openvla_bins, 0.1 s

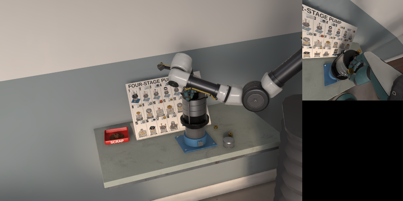R 170 -17 1415, 9 90 43, 44 -42 79, 13, tips 14 32 124, 24 60 125, 7 59 125, -10 42 56, -22 42 51. Base. Camera 880, -9 -90 -43

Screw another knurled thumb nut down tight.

128 128 128 128 128 128 0 125 118 131 129 132 130 129 131 130 128 128 128 128 128 128 128 128 128
